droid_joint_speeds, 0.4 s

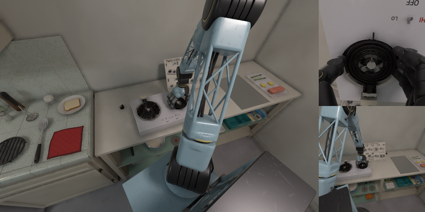R joints 52 29 15 123 -15 28 -102, 480 -334 95, 2 -1 -100, 23 97 -1, 109, tips 0 -67 176, 30 53 178, 0 65 178, -30 62 178. Torso joints 554. Camera 4 161 842, 54 -36 -76, -55 -83 0

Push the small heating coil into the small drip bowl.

[0.02, -0.01, 0.01, 0.01, 0.00, -0.01, -0.02, 0.38, 0.000, 0.000, 0.000, 0.000, 0.000, 0.000, 0.000, 0.000, 0.000, 0.000, 0.000, 0.000, 0.000]
